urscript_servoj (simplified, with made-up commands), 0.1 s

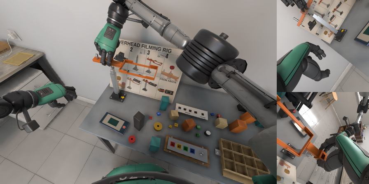R joints 88 -3 -62 39 98 -101 -120, 542 80 273, 24 26 -93, -91 38 -13, 24, tips 15 26 124, 24 66 126, 5 65 125, -10 43 55, -22 42 50. L joints -31 72 18 128 65 -34 -18, 430 283 146, 34 5 -94, -68 71 -21, 40, tips 15 -19 124, 23 -75 126, 6 -74 125, -10 -41 66, -22 -40 59. Torso joints 284. Base. Head -5 46. Camera 116 -7 563, 63 -6 -78, -9 -100 1
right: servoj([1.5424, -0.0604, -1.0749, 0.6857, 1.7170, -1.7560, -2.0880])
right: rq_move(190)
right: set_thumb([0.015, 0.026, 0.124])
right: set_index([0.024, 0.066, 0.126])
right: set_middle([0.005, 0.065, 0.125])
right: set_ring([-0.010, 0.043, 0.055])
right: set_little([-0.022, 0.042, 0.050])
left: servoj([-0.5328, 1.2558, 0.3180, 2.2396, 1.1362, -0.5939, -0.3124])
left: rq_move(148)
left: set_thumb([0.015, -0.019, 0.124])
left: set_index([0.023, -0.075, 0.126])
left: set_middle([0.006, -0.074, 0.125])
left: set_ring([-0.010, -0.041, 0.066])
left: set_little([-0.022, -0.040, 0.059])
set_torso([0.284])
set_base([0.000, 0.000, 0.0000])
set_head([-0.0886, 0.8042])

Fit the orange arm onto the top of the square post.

right: servoj([1.5344, -0.0574, -1.0771, 0.6894, 1.7144, -1.7565, -2.0770])
right: rq_move(229)
right: set_thumb([0.017, 0.057, 0.112])
right: set_index([0.021, 0.048, 0.120])
right: set_middle([0.005, 0.050, 0.118])
right: set_ring([-0.010, 0.044, 0.055])
right: set_little([-0.021, 0.041, 0.051])
left: rq_move(149)
left: set_little([-0.022, -0.040, 0.060])
set_base([0.000, 0.000, 0.0003])
